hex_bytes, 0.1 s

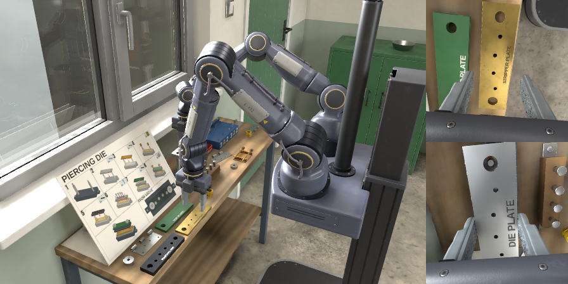R -95 732 1368, 0 100 0, 89 0 -45, 48. L -55 796 1064, 0 100 0, 89 0 -46, 55. Base. Camera 862, 0 46 89, 100 -1 0

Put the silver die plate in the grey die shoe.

8007FD84E800800800A858008008008008008007F2800800800
